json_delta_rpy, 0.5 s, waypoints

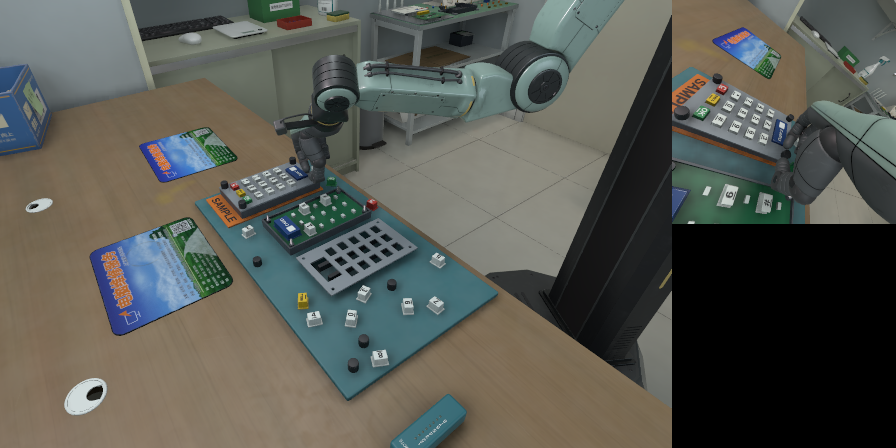R 652 -55 54, -3 2 -100, 29 -96 -3, 9, tips 22 36 129, 23 76 131, 8 53 88, -13 49 79. Base. Camera 656 705 522, -6 -78 -62, -100 9 -2

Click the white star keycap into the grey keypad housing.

{"arm": {"position": {"x": -15.2, "y": -83.5, "z": -14.8}, "rotation": {"roll": -1.4, "pitch": -1.7, "yaw": -7.9}, "thumb": {"thumb_x": 0.1, "thumb_y": 0.1, "thumb_z": 0.0}, "index": {"index_x": -0.1, "index_y": 0.0, "index_z": -0.1}, "middle": {"middle_x": -0.5, "middle_y": 0.0, "middle_z": 0.6}, "ring": {"ring_x": 0.1, "ring_y": 0.1, "ring_z": 0.5}}}
